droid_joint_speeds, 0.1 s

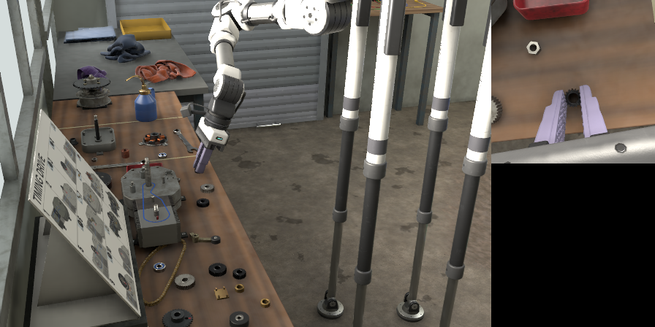R joints 52 84 -124 139 -144 70 84, 571 104 17, 37 11 -92, 30 -95 1, 17. Torso joints 636. Base. Camera 491 1485 690, -3 -90 -43, -100 3 0

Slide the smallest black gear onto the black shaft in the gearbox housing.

[0.02, 0.12, 0.18, 0.11, 0.20, 0.06, -0.02, 1.00, 0.002, 0.000, 0.000, 0.00]
